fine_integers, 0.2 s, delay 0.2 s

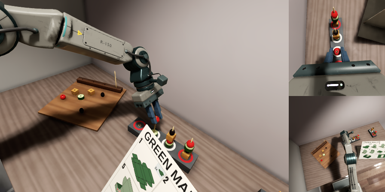R 723 -245 125, 4 -50 -87, -100 -8 -1, 24. Base. Camera 363 -480 547, 61 51 -61, 68 -72 8
72261,-24540,12540,20105,-18598,5440,2365,0,0,0

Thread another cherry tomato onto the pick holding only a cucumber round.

72285,-24536,9552,20123,-18598,5405,2015,3,0,-3
